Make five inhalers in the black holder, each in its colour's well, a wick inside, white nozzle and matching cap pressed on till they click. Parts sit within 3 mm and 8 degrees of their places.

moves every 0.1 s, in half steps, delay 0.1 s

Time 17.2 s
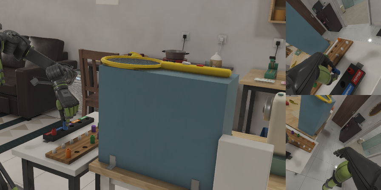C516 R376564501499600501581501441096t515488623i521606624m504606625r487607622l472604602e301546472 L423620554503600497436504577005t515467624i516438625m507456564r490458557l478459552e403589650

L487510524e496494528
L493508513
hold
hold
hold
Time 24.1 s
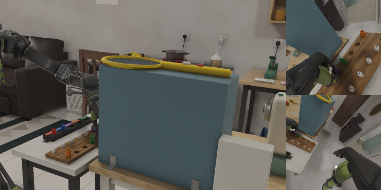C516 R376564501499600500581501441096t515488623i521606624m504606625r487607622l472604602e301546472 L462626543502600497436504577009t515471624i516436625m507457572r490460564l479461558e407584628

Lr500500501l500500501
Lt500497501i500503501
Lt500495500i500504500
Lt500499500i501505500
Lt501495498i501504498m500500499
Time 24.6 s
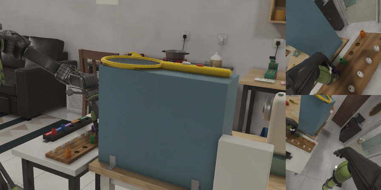C516 R376564501499600500581501441096t515488623i521606624m504606625r487607622l472604602e301546472 L462626543502600497436504577006t515468625i515439626m507457574r490460566l479461560e407584628

Lt501492497i501508497m500500497r500500497l501500498
L498498502t501491497i501506497
L498496502t501491498i501507498m500500497r500500497l501500497
L498484502m500500497r500500497l501500497
L495470503m500500497r500500497e509484506
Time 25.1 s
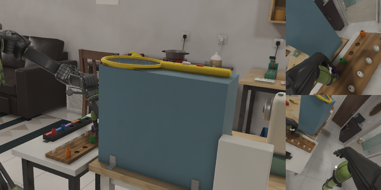C516 R376564501499600500581501441096t515488623i521606624m504606625r487607622l472604602e301546472 L462626543502600497436503577005t515467624i516439625m507456571r490460563l479461557e407583628

L480460516
L460460535i501508498m500500497r500500497l500500498
L438472553
L424484562500498500500
L417494567m500500497r499499499l500499499
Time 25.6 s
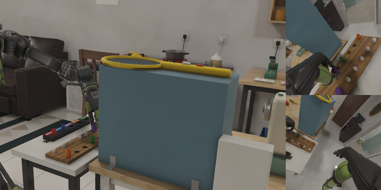C516 R376564501499600501581501441096t515488623i521606624m504606625r487607622l472604602e301546472 L452618551503600497436504577005t515467624i516439626m507456567r491460559l479461554e407583643

L417502567
L422508564
L432510556m500499499r500498499l500499499
L447512542
L462514529
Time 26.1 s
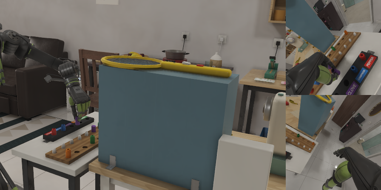C516 R376564501499600500581501441096t515488623i521606624m504606625r487607622l472604602e301546472 L431619568503600497436504576005t515467624i516439626m507456564r490459558l478459553e402584663

L478512516
L488508508
L493502503
hold
hold
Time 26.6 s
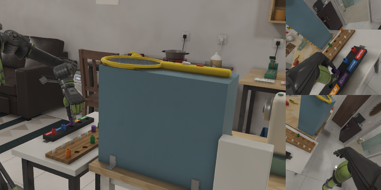C516 R376564501499600500581501441096t515488623i521606624m504606625r487607622l472604602e301546472 L427622571502600497436503577005t515467624i516439626m507455564r490458557l478459552e400584666

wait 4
L496502499
L496504501
L498504502
L498504500
L498508500
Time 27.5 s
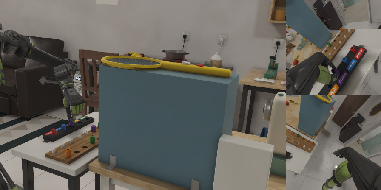C516 R376564501499600500581501441096t515488623i521606624m504606625r487607622l472604602e301546472 L427623571502600497436503577005t515467624i516439626m507455564r490458557l478459552e400584666

L498510500
L498510500
L498508500
L498504502
hold
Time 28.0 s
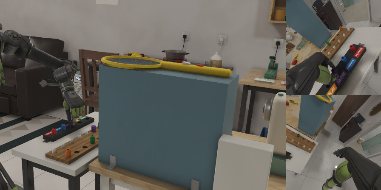C516 R376564501499600500581501441096t515488623i521606624m504606625r487607622l472604602e301546472 L427626571502600497436503577005t515467624i516439626m507455564r490458557l478459552e399585666

hold
L498498500t500493498
Lt500497499i501503499
Lt500501500i500499500
Lt500503500i499497500
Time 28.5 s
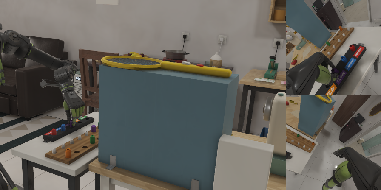C516 R376564501499600500581501441096t515488623i521606624m504606625r487607622l472604602e301546472 L427626571502600497436503577006t515468624i516438626m507455564r490458557l478459552e399585666

Lt500504500i499495500
Lt500504500
Lm500500502r500500502l500500502
Lm500499504r500501504l500501504
Lt500502500i500499500m500501507l500501503
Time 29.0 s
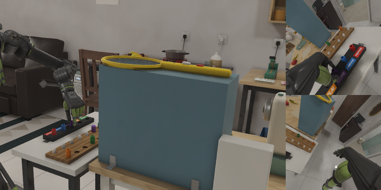C516 R376564501499600500581501441096t515488623i521606624m504606625r487607622l472604602e301546472 L427626571502600497436503577013t515472624i515433626m507455566r490458559l478459554e399585666

L498482502t500504500i500496500m499500504
L498462500r500500502l500500502
L503458474m499500502r500500502l500500503e518490471
L509466436m500500502l500500502
L514478409m500500502r500500502l501500502
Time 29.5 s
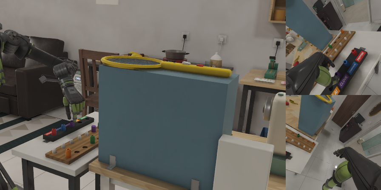C516 R376564501499600500581501441096t515488623i521606624m504606625r487607622l472604602e301546472 L428619565502600497436504577019t515476624i515429626m506456571r490459563l478460558e403584659

L514486399m500500502r500500502
L515490397
L515492397r500500502l500501501
L515494397m500500502r500501501
L515494397r500501501
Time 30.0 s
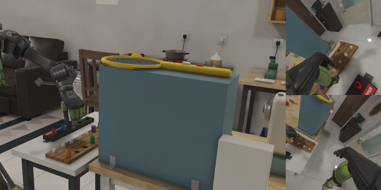C516 R376564501499600500581501441096t515488623i521606624m504606625r487607622l472604602e301546472 L433617536502600498436503577019t515476624i515429626m506456573r490459566l478461559e406586629

L515498397
L516500397
L515500403
L513502413
L512504429
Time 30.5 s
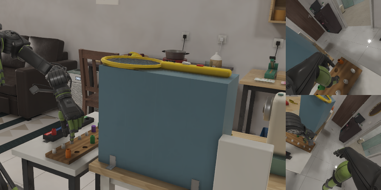C516 R376564501499600500581501441096t515488623i521606624m504606625r487607622l472604602e301546472 L438618511501600498436503577019t515476624i515429626m506456574r490460566l478461560e402582606

L508506449
L506506471
L505506487
L503502496
hold
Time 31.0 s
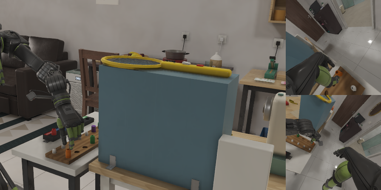C516 R376564501499600501581501441096t515488623i521606624m504606625r487607622l472604602e301546472 L440620500502600498436503576019t515476624i515429626m506456574r490460566l478461560e397576591

hold
hold
hold
hold
L501498504
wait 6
L499516504t500497499i500504499
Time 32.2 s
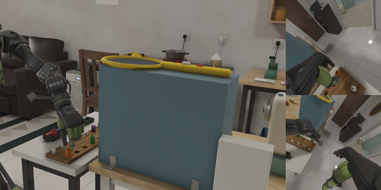C516 R376564501499600501581501441096t515488623i521606624m504606625r487607622l472604602e301546472 L440620500502600497435504576019t515476624i515429626m506456574r490460566l478461560e397576592

L499534504t501493498i501508498m500500497r500500498l501499498
L499534504t500498500i500503500m500501500r499500500l501500500
L500520502t500496499i500504499m500500498r500500499l500500499
Lt500496500i500503500m500500497r500500497l500500497
Lt500500501i500500501m500500501r500500501l500500501
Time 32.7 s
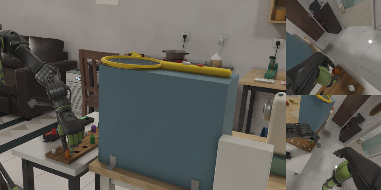C516 R376564501499600501581501441096t515488623i521606624m504606625r487607622l472604602e301546472 L440627501502600497436504576012t515472623i515434625m506457573r490460565l479461559e396579591

Lt500500501i500501500m500500502r500500501l500500501
L499498504t500499501i500502501m500500503r500500503
Lt500496500i500505500l500500501
Lt500495500m500500501
Lt500495500i500506500
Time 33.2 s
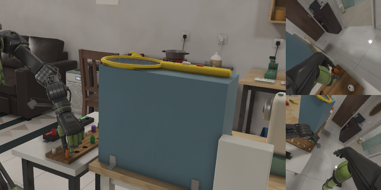C516 R376564501499600501581501441096t515488623i521606624m504606625r487607622l472604602e301546472 L440627501502600497436504576007t515469624i516438626m506457574r490460566l478461559e396579592

Lt500499499i500503499
Lt500495498i501507498m500500498r500499498l501500498
Lt500493498i501508497m500500497r500500497
L500496502t501491498l501500497
L500486502m500500497r500500497l501500497
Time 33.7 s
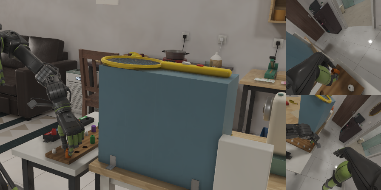C516 R376564501499600501581501441096t515488623i521606624m504606625r487607622l472604602e301546472 L440627501502600497435504576005t515468624i516440625m506456572r490460564l479461558e396579592

L499474506t501492498m500500497r500500497
L498466528m500500497r500500497l500500498
L495468554m500500497r500500497l500500498e533508558
L495474576
L494480591m500500497r500499498l500499498
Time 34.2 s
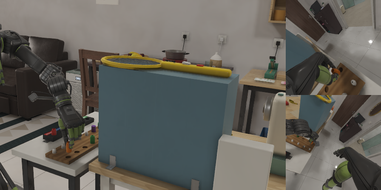C516 R376564501499600501581501441096t515488623i521606624m504606625r487607622l472604602e301546472 L440620508503600497435504576005t515468624i516440625m507456568r490460560l479461554e402581603

L494486599
L492490600
L493494598m500499498r499499499l500499499
L493496598
L493496598
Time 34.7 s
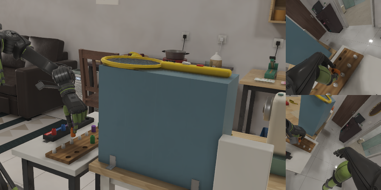C516 R376564501499600501581501441096t515488623i521606624m504606625r487607622l472604602e301546472 L438617534503600497436505576005t515468624i516440625m507456565r490459558l478459553e406586630

L493498598
L493498598
L493500598
L493504598e488478600
L493506596
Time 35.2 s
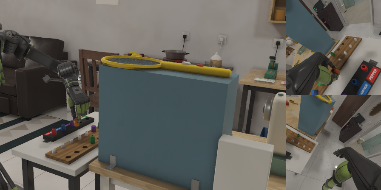C516 R376564501499600501581501441096t515488623i521606624m504606625r487607622l472604602e301546472 L436617561503600497436504576006t515468624i516440625m507455564r490459558l478459552e404584657

L493510588
L493512578
L494514560
L496512540
L498510522
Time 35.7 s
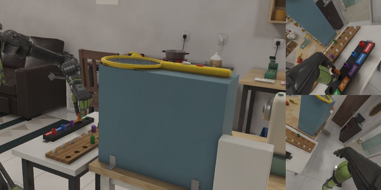C516 R376564501499600500581501441096t515488623i521606624m504606625r487607622l472604602e301546472 L434620582503600497436504577006t515468624i516440625m507455564r490459558l478459552e398577676

L498508510
hold
hold
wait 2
L496498499
L496498497
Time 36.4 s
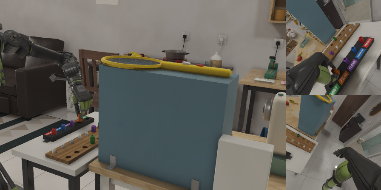C516 R376564501499600500581501441096t515488623i521606624m504606625r487607622l472604602e301546472 L434622584502600497436504577006t515468624i516440625m507455564r490459558l478459552e397576677

L496498497
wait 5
L496498499
L496500499
L496502499
L496502499
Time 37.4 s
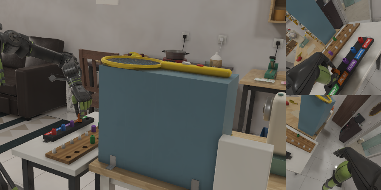C516 R376564501499600500581501441096t515488623i521606624m504606625r487607622l472604602e301546472 L433622583502600497436503577006t515468624i516440625m507455564r490459558l478459552e397577677

L498504500
L498508500
L498510500
L498508500
L498508500
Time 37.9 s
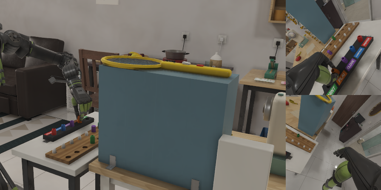C516 R376564501499600500581501441096t515488623i521606624m504606625r487607622l472604602e301546472 L433625583502600497436504577006t515468624i516440625m507455564r490459558l478459552e397578676

L498506500
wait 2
Li501506498r500499499
Lt500497499i500503499
Lt500501500i500499500r500501500
Lt500503500i500498500r500501501
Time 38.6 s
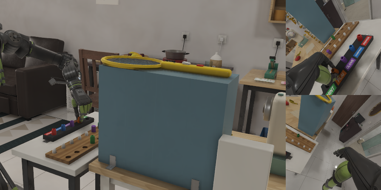C516 R376564501499600500581501441096t515488623i521606624m504606625r487607622l472604602e301546472 L433626583502600497436503577007t515468624i515439625m507455564r490458557l478459552e397578676

Lt500505500i500496500
hold
Lt500502500i499497500m500500502r500500501l500500501
Lm500501505r500501504
Lt500501500i499497500m500500504l501502505
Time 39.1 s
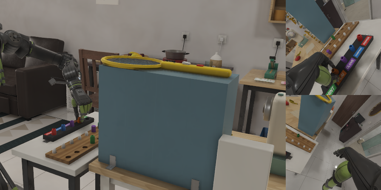C516 R376564501499600500581501441096t515488623i521606624m504606625r487607622l472604602e301546472 L433626583502600497436504577013t515473624i515434625m507456566r490459559l478459553e397578676

L498482500t500504500i500495500m500501506r500500504
L498464500i500496500m499500505r500499503l500500503
L506458479m500501504r500499503l500500503
L521464447m500500502r500500502l500500502
L530476422m500500502
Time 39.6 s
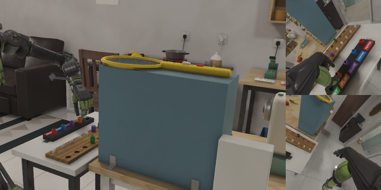C516 R376564501499600500581501441096t515488623i521606624m504606625r487607622l472604602e301546472 L436619578502600497436504577019t515477624i515429625m507457573r490459565l478461558e400579671

L536486411r500501501l500500501
L536490409
L536492409
L536494409
L536496409
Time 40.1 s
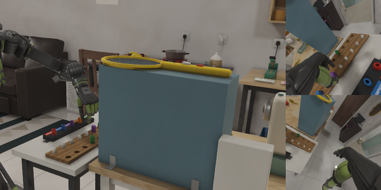C516 R376564501499600500581501441096t515488623i521606624m504606625r487607622l472604602e301546472 L447617553502600498436503577019t515477624i515429625m506457574r490460566l478461559e407584643

L535500415
L532502423
L524506440
L519506455
L511506474
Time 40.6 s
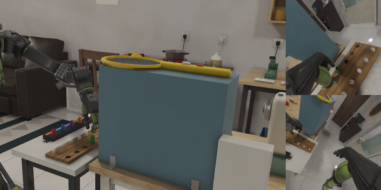C516 R376564501499600500581501441096t515488623i521606624m504606625r487607622l472604602e301546472 L455619534502600498436503577019t515477624i515429625m506457574r490460566l478461559e407582622

L507504487
L501504496
hold
hold
hold
